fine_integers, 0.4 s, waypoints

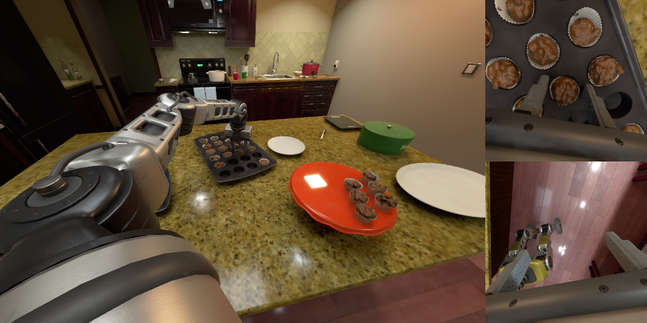R 300 -355 396, 0 0 -100, 0 -100 0, 110. L 525 585 39, 16 12 -98, 58 -81 -1, 50. Base. Head 49 35. Camera 98 67 439, 53 62 -58, 76 -65 0
29992,-35523,39632,31414,7,0,11000,52521,58523,3868,-29116,-9366,-2972,4980,0,0,0,8608,6195

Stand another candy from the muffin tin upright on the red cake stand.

29953,-35556,39635,31417,6,6,11000,52599,58467,3635,-29084,-9345,-3057,4380,-29,0,0,8605,6193
